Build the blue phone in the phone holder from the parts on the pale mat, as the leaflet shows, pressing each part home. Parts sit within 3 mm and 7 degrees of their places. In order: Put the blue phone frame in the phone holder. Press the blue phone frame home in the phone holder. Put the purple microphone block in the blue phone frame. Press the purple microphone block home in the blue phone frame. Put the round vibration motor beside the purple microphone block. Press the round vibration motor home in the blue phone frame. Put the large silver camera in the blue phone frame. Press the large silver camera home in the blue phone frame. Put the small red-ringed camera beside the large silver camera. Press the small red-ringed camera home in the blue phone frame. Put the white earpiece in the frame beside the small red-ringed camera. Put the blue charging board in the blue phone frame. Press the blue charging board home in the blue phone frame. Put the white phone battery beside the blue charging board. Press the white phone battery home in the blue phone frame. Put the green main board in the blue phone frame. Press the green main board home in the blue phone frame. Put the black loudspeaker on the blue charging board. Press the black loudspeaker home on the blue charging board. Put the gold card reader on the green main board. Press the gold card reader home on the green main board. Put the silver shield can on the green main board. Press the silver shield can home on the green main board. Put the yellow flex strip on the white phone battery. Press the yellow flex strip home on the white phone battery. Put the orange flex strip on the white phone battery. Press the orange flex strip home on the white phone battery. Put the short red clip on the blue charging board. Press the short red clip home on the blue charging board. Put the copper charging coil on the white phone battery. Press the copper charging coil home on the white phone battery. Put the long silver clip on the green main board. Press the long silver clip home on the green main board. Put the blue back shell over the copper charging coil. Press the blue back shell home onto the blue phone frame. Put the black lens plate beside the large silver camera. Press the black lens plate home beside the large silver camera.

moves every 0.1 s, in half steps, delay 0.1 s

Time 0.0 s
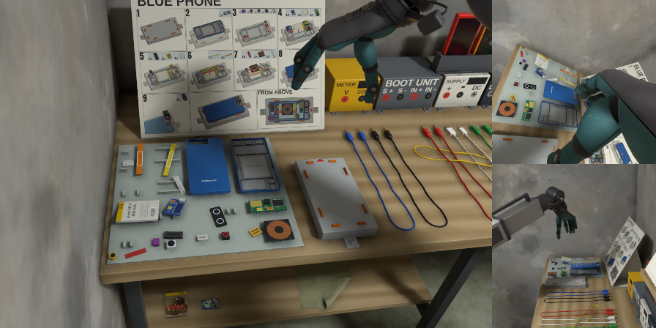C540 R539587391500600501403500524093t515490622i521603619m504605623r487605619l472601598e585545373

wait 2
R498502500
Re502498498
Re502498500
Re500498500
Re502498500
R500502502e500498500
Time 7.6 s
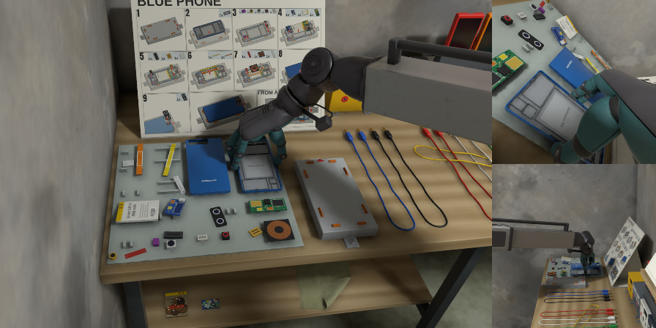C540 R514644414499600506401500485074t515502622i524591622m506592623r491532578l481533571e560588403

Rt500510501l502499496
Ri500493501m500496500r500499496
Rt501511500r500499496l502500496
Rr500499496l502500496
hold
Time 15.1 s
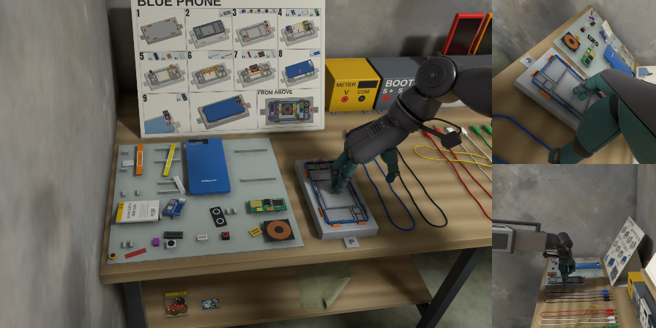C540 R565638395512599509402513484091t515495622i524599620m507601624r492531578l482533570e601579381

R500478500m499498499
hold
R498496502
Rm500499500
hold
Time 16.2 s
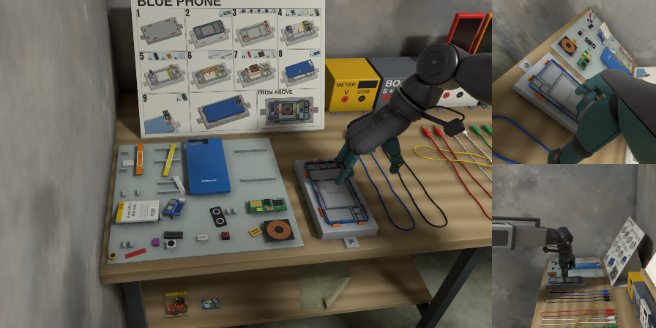C540 R565633395514599509403515484072t515492622i518602619m505556610r492531578l482533570e600575381

Rm501482478
Rm501492488
Rm500496494
hold
B503504500
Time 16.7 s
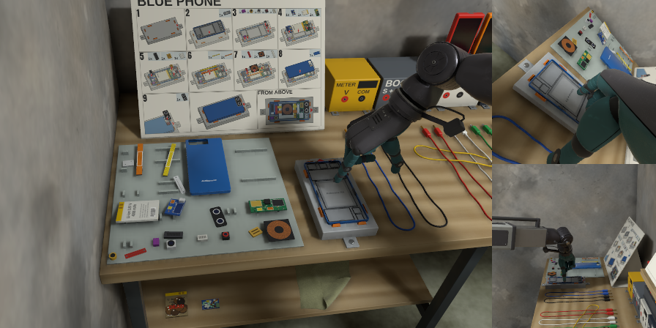C540 R565633395514599509403515484065t515490622i516603619m506536587r492531578l482533570e600575381

B509512500
B516521500
B522530500
B528537500
B532543500
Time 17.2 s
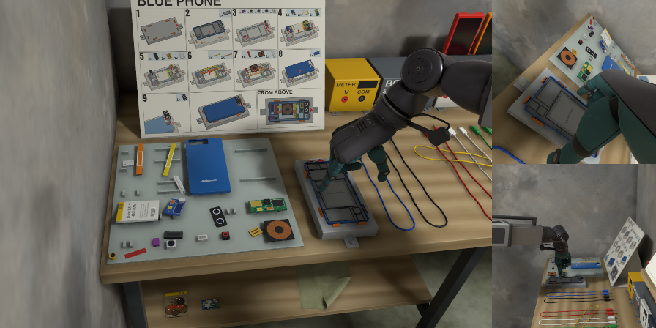C540 R555633388514599509403515484065t515490622i516603619m506536587r492531578l482533570e592575375

B536548499
B539553499
B541555500
B541555500
B541554499
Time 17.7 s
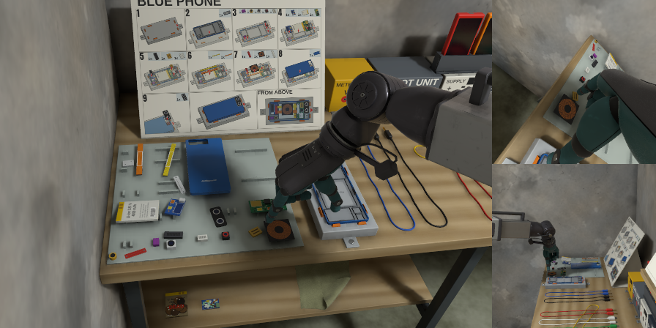C540 R526633365514599509403515484065t515490622i516603619m506536587r492531578l482533570e562575350

B539552499
B536548500
B532543500
B527536500
B521528500
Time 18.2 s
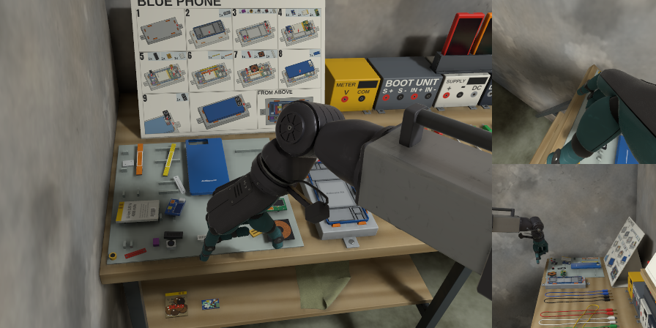C540 R503633346514599509403516484065t515490622i516603619m506536587r492531578l482533570e538575332

B515520500
B508511500
hold
hold
hold
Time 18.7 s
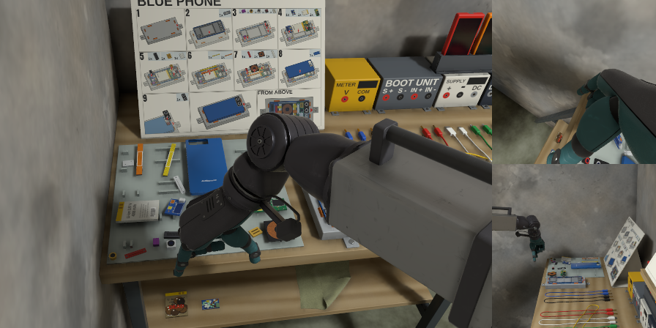C540 R498633342514599509402515484065t515490622i516603619m506536587r492531578l482533570e533575327

hold
hold
R495500503500506500500t500503500i500497501
R492500507498512500500t500507500i500494502
R489500512496520501500t500510500i500491503
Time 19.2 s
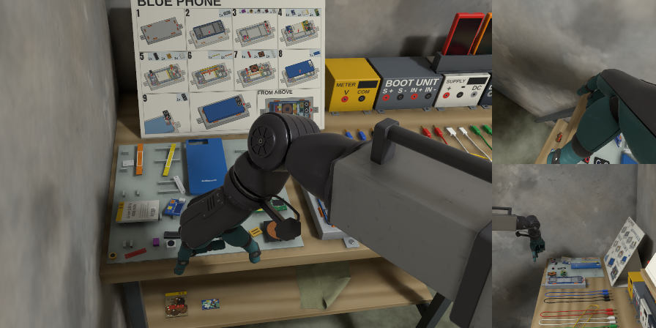C540 R497633343514599507402515488060t515494622i516600620m506536587r492531578l482533570e533575328

R484500515496528501500t500510500i500490502
R482500516495534503500t500509497i499490497
R480500518495538503500t500511489i499490490
R482500518495538503500t500510487i500490485
R482500518495536503500t500508489i501491488
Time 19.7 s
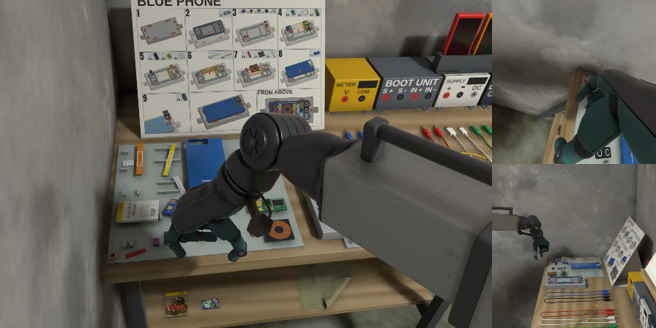C540 R493633347513599498402513518033t516511613i515583612m506536587r492531578l482533570e530575328

R482500518495536503500t501508493i502491493
R481502520495538503500t501509495i501490498
R482502518497538505500t501510496i501491499
R482500518497536505500t501510498i501491499
R482500516497536505500t501511499
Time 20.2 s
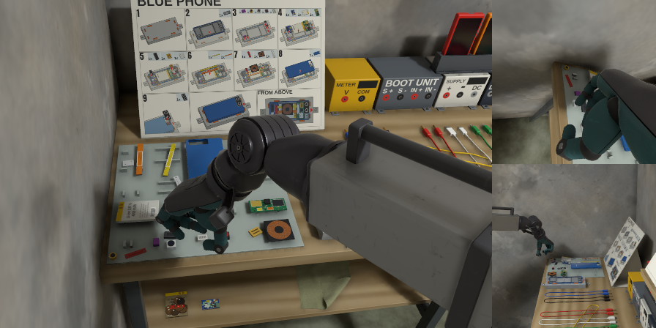C540 R488633351507599490413511549012t517525604i517568605m506536587r492531578l482533570e527576328

R482500518497538505500i501495499
R482500518499538506500t500498499r500500499
R482500518499536506500t501504497i502489495m500499497r500499496l501499498
R482500516499536504500t500497500i500499500m500501500r499500500l500500501
R482500516499538504500t500501501m500501501l500500501
